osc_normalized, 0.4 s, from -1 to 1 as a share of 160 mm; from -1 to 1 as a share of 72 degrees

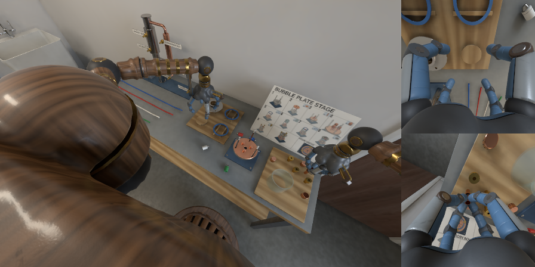R 658 -236 899, 0 0 -100, 21 98 0, 8, tips 0 -15 178, 14 0 179, 0 13 179, -15 0 179. L 619 424 948, 0 0 -100, -65 -76 0, 117, tips 0 68 179, 68 0 179, 0 -68 179, -68 0 179. Camera 94 45 1610, 45 35 -82, 61 -79 0

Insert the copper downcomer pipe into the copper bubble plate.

[-0.013, 0.032, 0.352, 0.000, 0.000, 0.000, 1.00, 0.000, 0.000, 0.000, 0.000, 0.000, 0.000, 0.000, 0.000, 0.000, 0.000, 0.000, 0.000, 0.000, 0.000, 0.000, 0.000, 0.000, 0.000, -0.20, 0.000, 0.000, 0.000, 0.000, 0.000, 0.000, 0.000, 0.000, 0.000, 0.000, 0.000, 0.000]
